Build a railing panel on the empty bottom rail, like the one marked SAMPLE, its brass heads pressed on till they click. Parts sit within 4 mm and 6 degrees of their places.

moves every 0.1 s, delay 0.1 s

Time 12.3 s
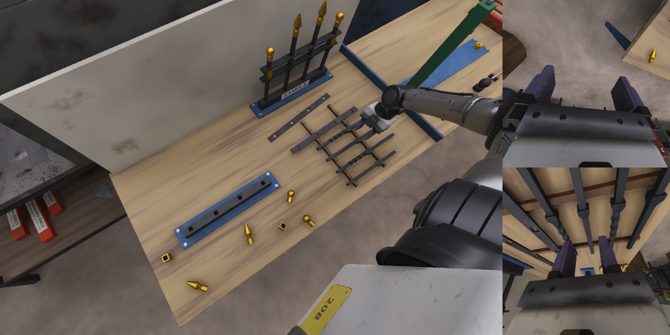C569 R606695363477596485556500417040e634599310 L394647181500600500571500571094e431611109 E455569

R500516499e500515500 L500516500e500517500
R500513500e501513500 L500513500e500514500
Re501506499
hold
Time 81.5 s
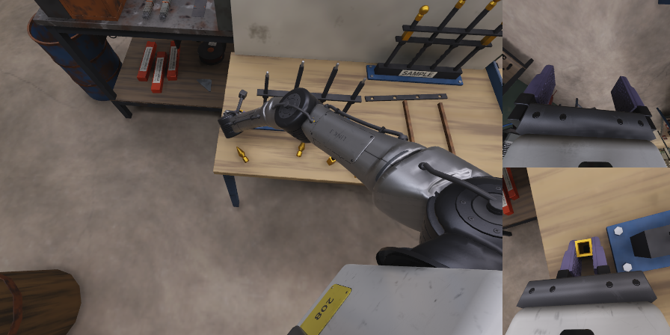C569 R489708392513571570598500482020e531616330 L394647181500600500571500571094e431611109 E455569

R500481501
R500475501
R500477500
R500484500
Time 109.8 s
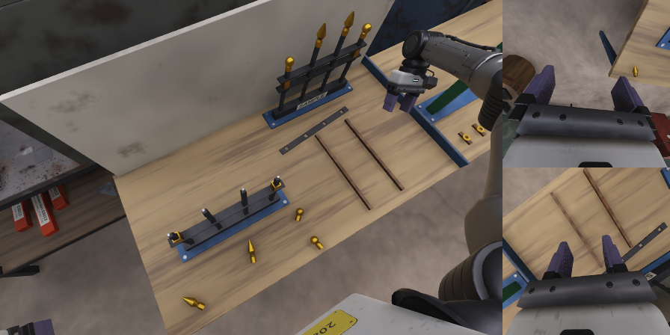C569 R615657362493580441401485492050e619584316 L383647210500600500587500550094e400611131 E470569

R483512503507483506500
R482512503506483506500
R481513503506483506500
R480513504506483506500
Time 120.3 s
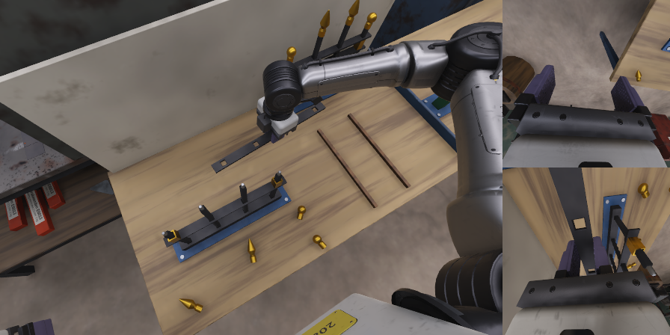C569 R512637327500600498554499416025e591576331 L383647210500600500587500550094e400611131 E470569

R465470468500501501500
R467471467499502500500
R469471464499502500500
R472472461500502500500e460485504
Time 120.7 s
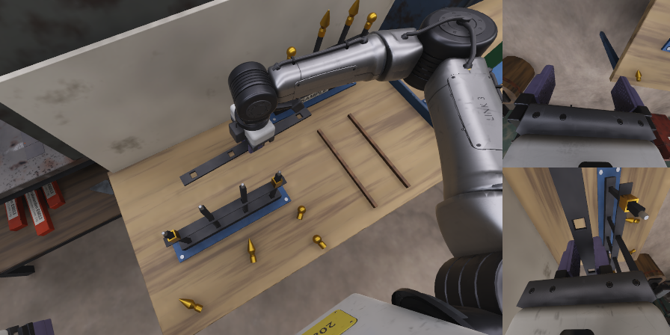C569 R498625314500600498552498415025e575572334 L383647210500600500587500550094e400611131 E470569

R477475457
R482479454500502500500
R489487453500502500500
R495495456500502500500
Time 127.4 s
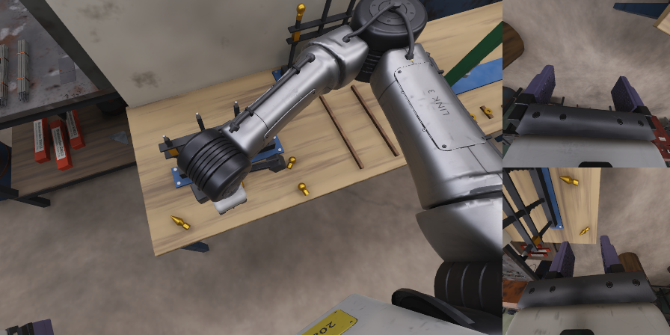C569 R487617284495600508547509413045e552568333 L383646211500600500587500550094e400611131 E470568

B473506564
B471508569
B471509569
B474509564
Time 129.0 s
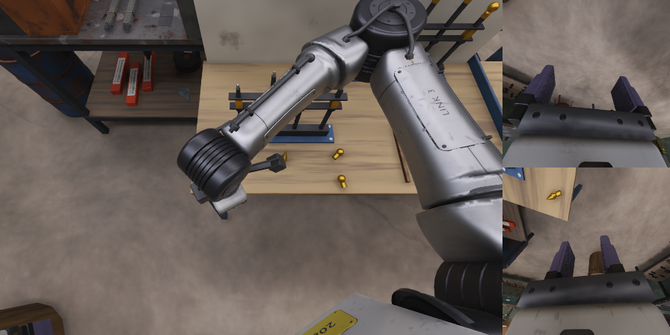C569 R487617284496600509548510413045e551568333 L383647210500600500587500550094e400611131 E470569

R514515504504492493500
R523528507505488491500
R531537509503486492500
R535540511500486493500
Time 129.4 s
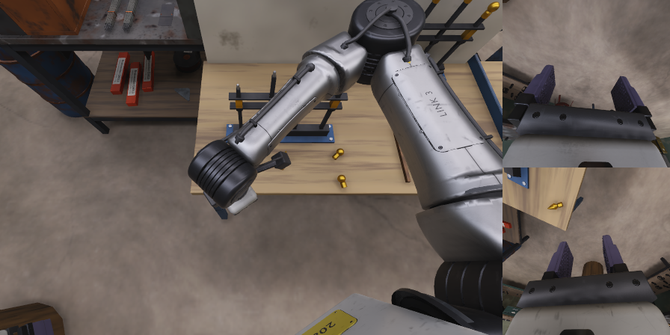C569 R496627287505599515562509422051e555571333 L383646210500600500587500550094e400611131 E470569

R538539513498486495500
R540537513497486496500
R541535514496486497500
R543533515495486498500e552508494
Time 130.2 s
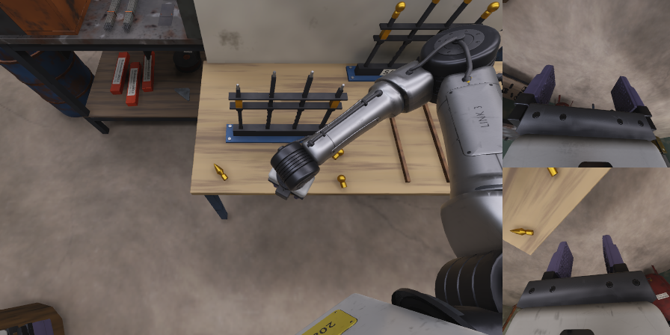C569 R531656299508600505588495452051e596579328 L383646210500600500587500550094e400611131 E470569

R547524517493485501500
R548523517493485501500
R548523517492485501500
R547522516492484502500e542497473
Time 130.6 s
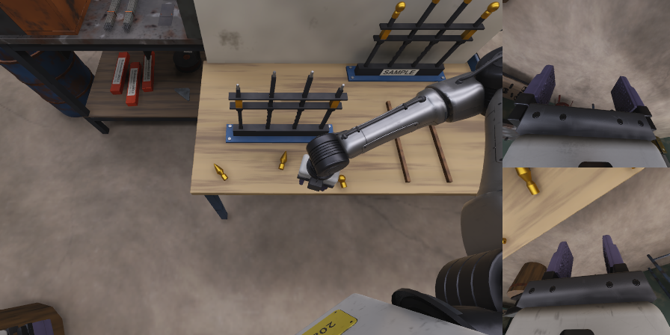C569 R551666306507600496596492473051e617578319 L383646210500600500587500550094e400611131 E470569

R546521516492483502500e536498474
R544520515492482502500
R540518514492482503500e522499481
R536517513492483503500e518501484
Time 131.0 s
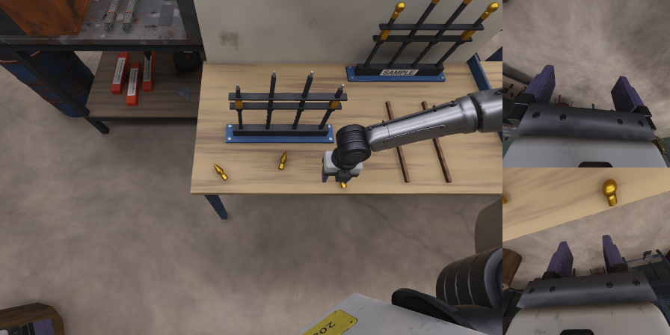C569 R569674312505599486600494498051e630577309 L383647210500600500587500550094e400611131 E470569

R533517511493483503500e512501489
R528516509493483503500e505501495
R520515507495488503500e499503500
R512513504497494501500
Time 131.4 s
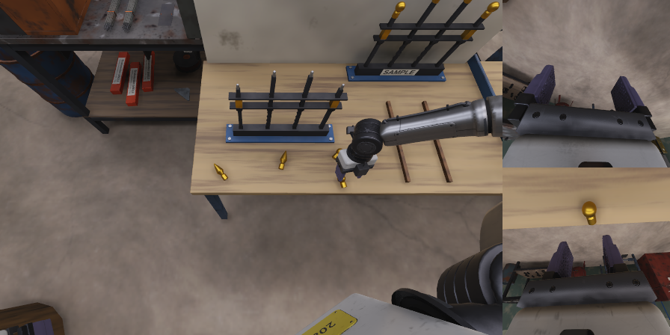C569 R581681316505597477598499520051e633578306 L383647210500600500587500550094e400611131 E470569

R505508502
R502503500500499500500
hold
hold
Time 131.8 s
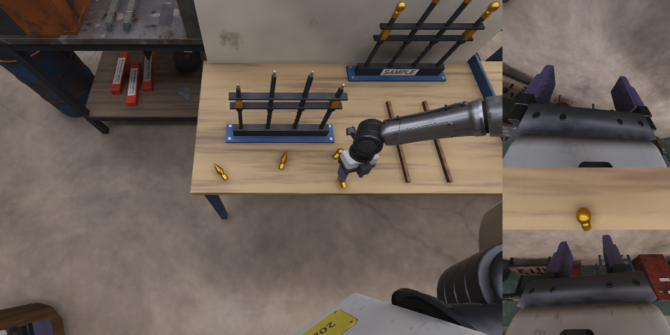C569 R583683316505597476597500522051e632578307 L383646210500600500587500550094e400610131 E470569

R499506500
R499514501500499500500
R499525501
R500532500
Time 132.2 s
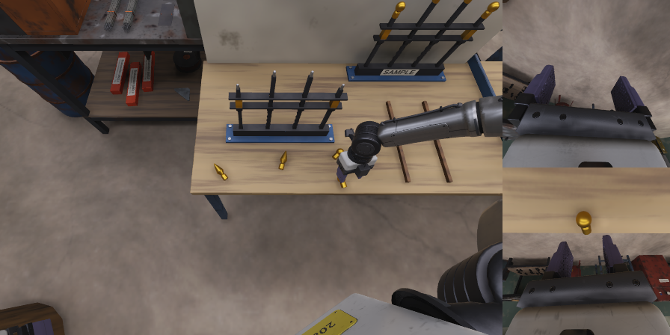C569 R582689317506597476597500523051e629581309 L383646210500600500587500550094e400610131 E470569

R500531500501499500500
R500525500501499500460
R500518500500500500460
R500514500500500500460
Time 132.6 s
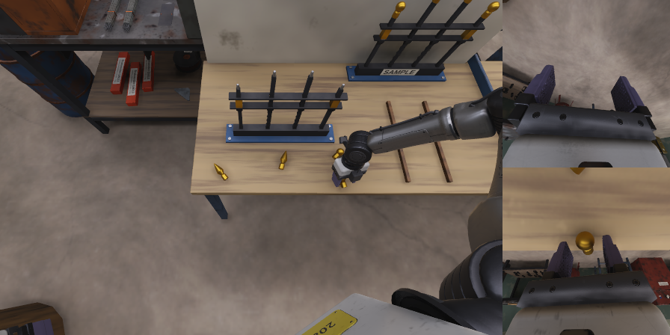C569 R583700317506597477597500524047e623587312 L383646210500600500587500550094e400610131 E470569

R500507501500500500460
R500502500500500500462
R500500500
hold
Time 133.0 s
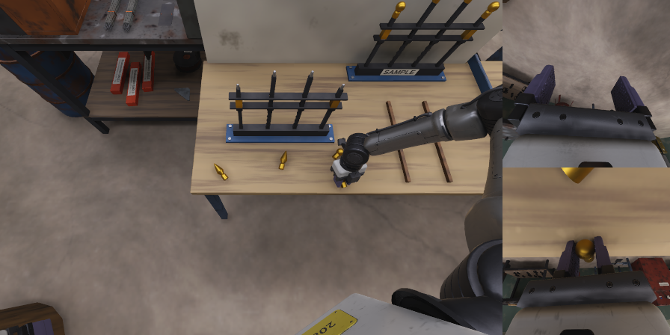C569 R582702317506597477597500524028e622588313 L383646210500600500587500550094e400610131 E470569

hold
R500499500
R500495500
R500489500e509496494
R500481501
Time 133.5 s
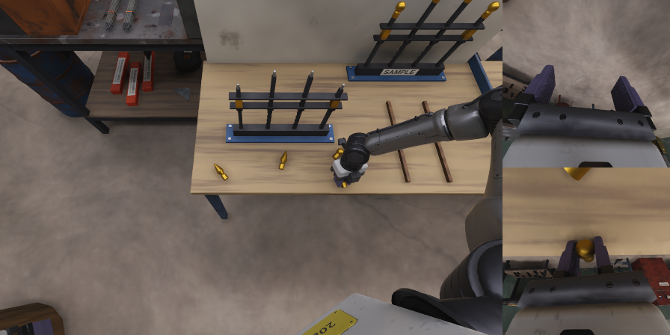C569 R582699317506597477597500524028e624588312 L383646210500600500587500550094e400610131 E470569

R501475500
R500477501
R500484500
R500492500
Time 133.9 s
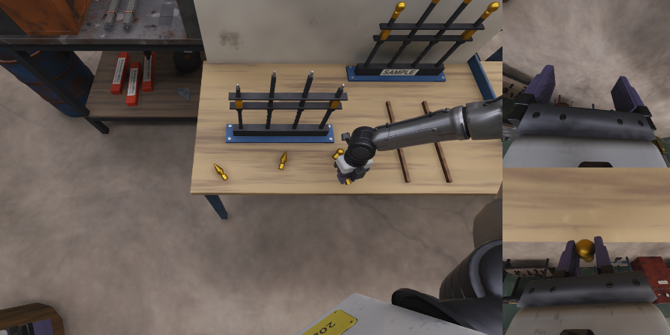C569 R583692317506597477597500524028e628584309 L383647210500600500587500550094e400610131 E470569

hold
hold
hold
R498494501502500500500
R495487503504501499500
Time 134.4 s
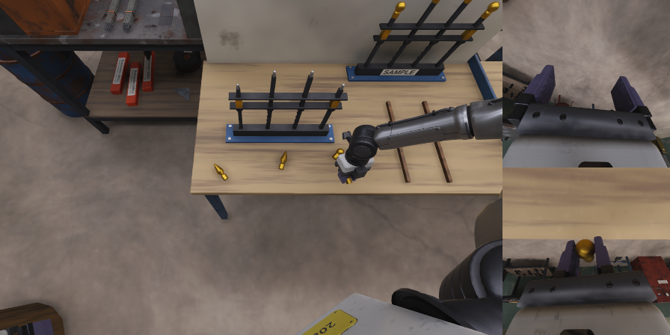C569 R583690317506597477597500524028e629583308 L383647210500600500587500550094e400611131 E470569

R490480509509502498500
R486476514514502496500
R482473517517503495500
R481470519518504495500
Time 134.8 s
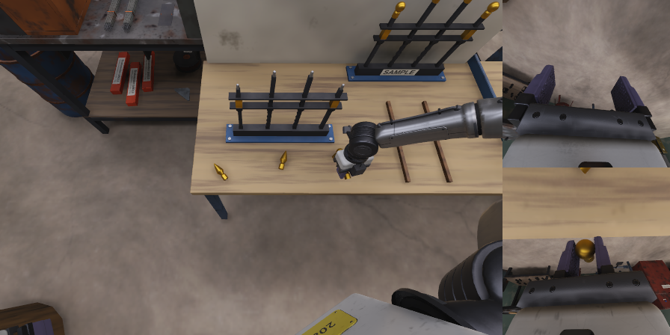C569 R578682321510599492597492521028e631580308 L383647210500600500587500550094e400610131 E470569

R482466521518505496500
R483463522518506496500
R485461522517506496500
R487459523517506496500
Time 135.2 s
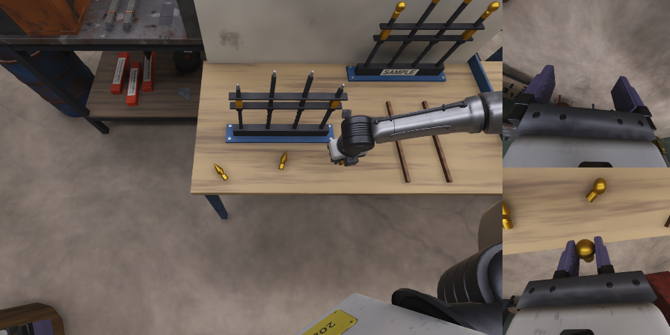C569 R571669328515598514598483511028e631578308 L383647210500600500587500550094e400610131 E470569

R490457525517506496500
R492457526518506496500e495490506
R493457526518506496500
R495458526518506497500
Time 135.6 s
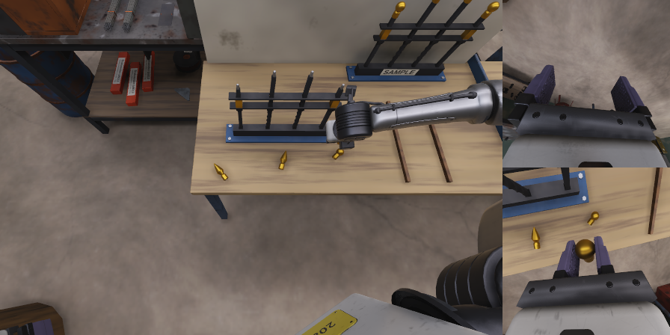C569 R567651338523591536597477498028e629575310 L383646210500600500587500550094e400610131 E470569

R498460526518505497500
R500462527518504498500
R500465527518504499500
R501469527519503500500
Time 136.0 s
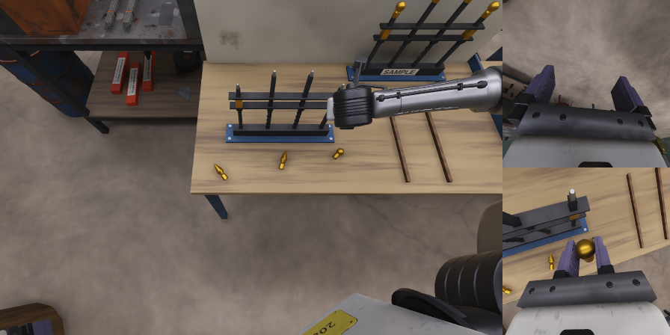C569 R566632351530576558596476483028e628571311 L383646210500600500587500550094e400610131 E470569

R502474526519502501500
R503478525519502501500
R503484523519501503500
R502489521518499504500
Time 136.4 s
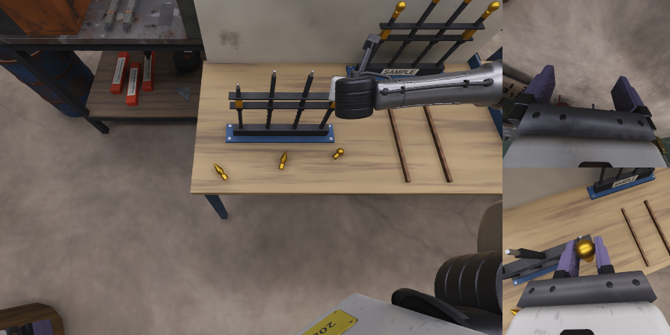C569 R566623360531560573595482474028e629571311 L383646210500600500587500550094e400610131 E470569

R502494518518498505500
R502498515517498506500
R502505511512498505500
R501508507506499503500
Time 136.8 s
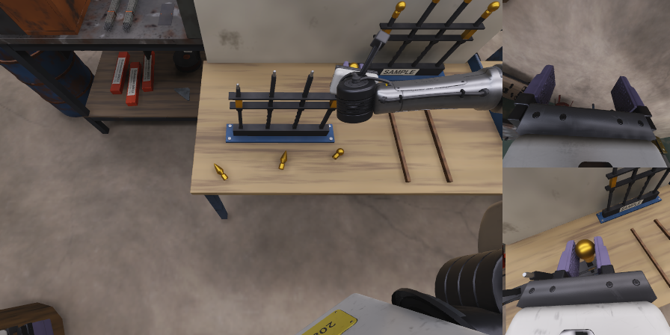C569 R567620369525540588596498473028e630573310 L383646210500600500587500550094e400610131 E470569

R500506504
R500502502501500500500
R500500500
hold
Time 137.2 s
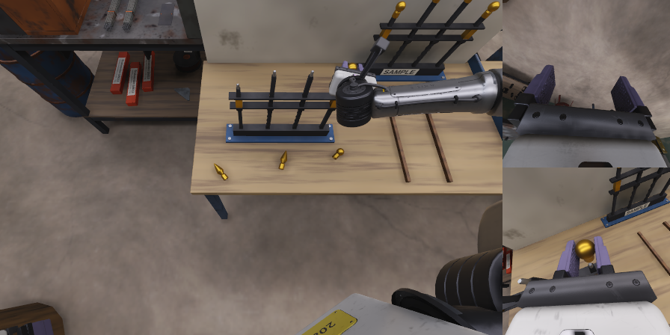C569 R567622370524537590597500474028e629573310 L383646210500600500587500550094e400610131 E470569

R500501499
R499503497
R498506495499500501500e497500502
R498508495e496499503
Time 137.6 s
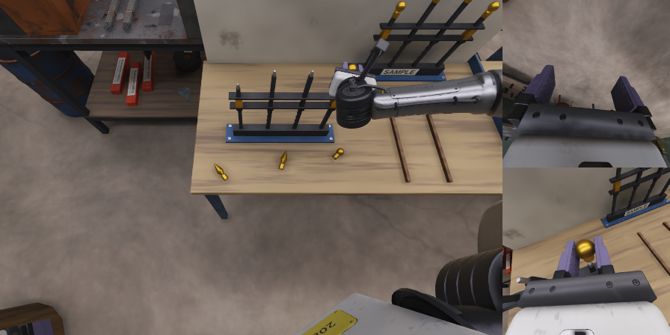C569 R567623369524537590597500474028e629574310 L383646210500600500587500550094e400610131 E470569

R499509497
R500508499
R500507500
R500507500
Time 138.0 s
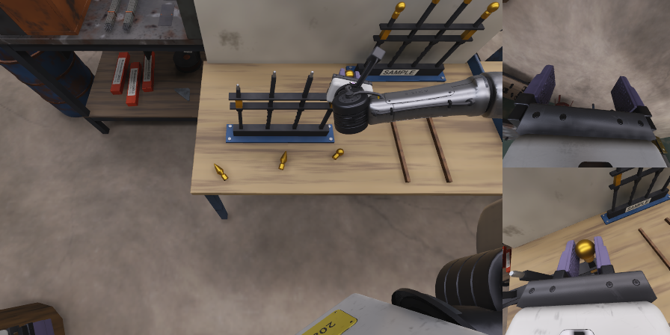C569 R567627368524538589597501474028e628574311 L383647210500600500587500550094e400611131 E470569

R500509500
R500510499
R500512498
R499513497
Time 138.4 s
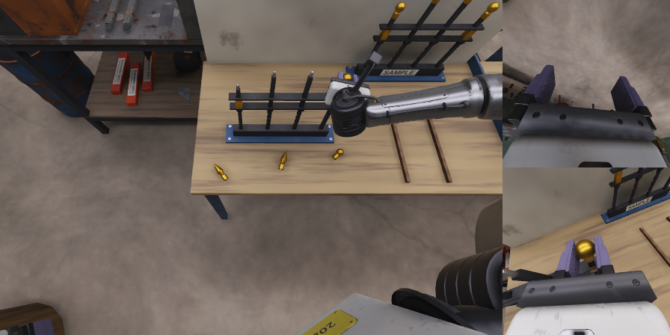C569 R567630368524537590597501474028e627576312 L383647211500600500587500550094e400611131 E470569

R499517496
R499518495
R500518494
R500518494
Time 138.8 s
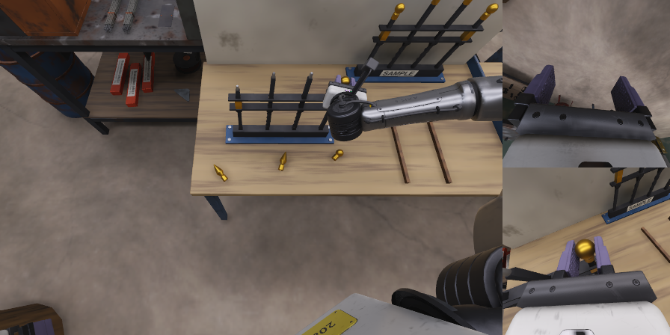C569 R566632368524535591596502474028e625577312 L383647211500600500587500550094e400611131 E470569

hold
hold
hold
R501509496
R501505497
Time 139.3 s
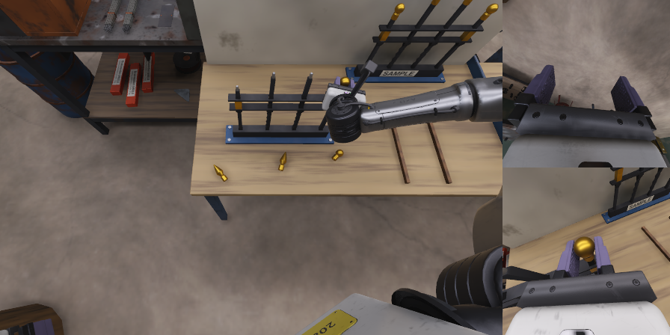C569 R566633368524535591596502474028e625577312 L383647211500600500587500550094e400611131 E470569

R501501499
R501497500
R501496501
hold
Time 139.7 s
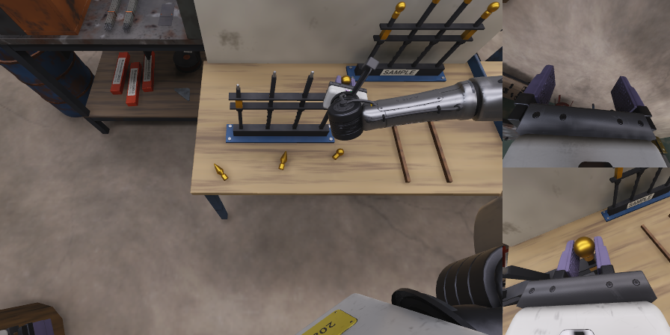C569 R567633368524538589597501474028e626576312 L383646210500600500587500550094e400610131 E470569

hold
hold
hold
R501499500
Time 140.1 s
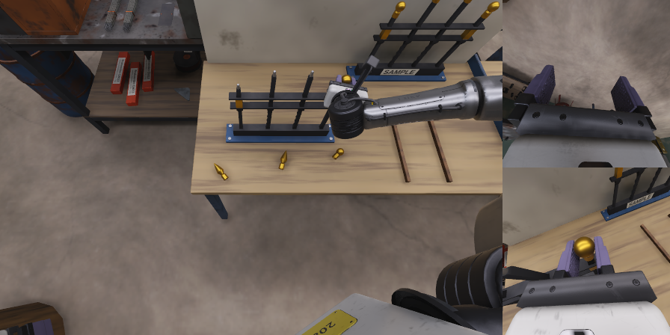C569 R567633368524539589597501474028e626576312 L383646210500600500587500550094e400610131 E470569

R501501501501500500523
hold
R500500500
hold
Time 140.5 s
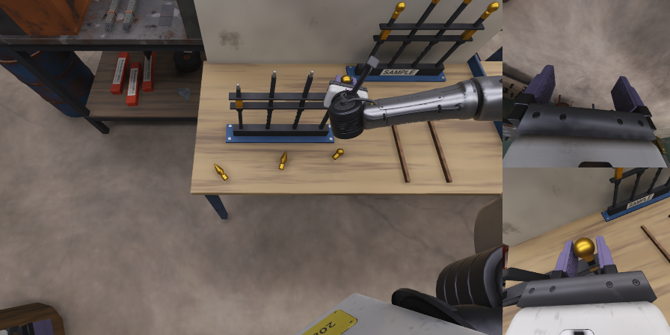C569 R567633369524538590597501474042e626577312 L383647210500600500587500550094e400611131 E470569

hold
hold
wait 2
R500500499
R499497495
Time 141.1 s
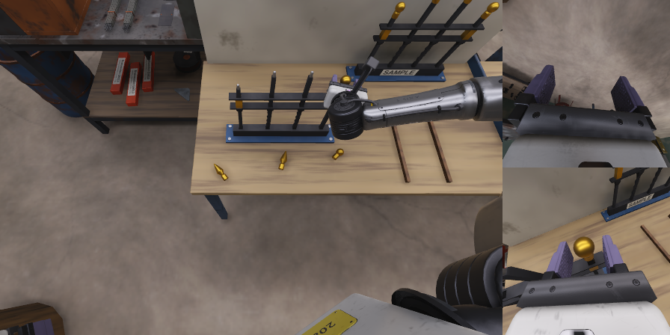C569 R567633368524538590597501474051e626577312 L383647210500600500587500550094e400611131 E470569

R497492489
R494485478
R490482471498501500500
R483494473493502502500
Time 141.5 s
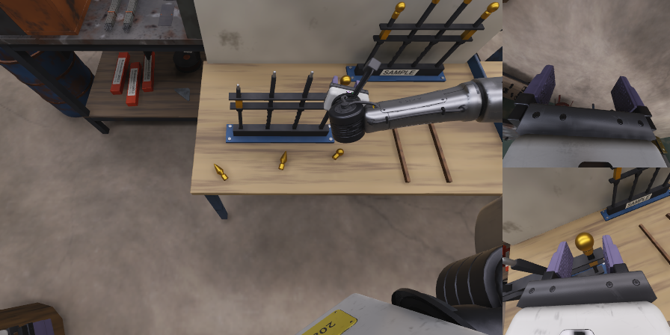C569 R565628362524538589597501474051e627576311 L383647210500600500587500550094e400611131 E470569

R476511480487503504500e482501515
R476526483484502506500
R480533481483501506500
R486539476483500506500
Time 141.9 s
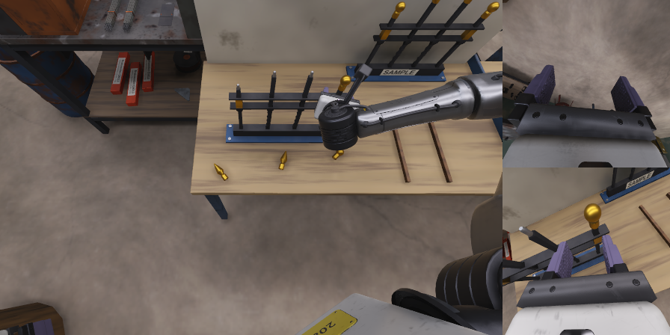C569 R556634353523555580596502471051e620578316 L383647211500600500587500550094e400611131 E470569

R487540474484500507500
R489540473484500507500
R490539473484499507500
R490537474484498506500
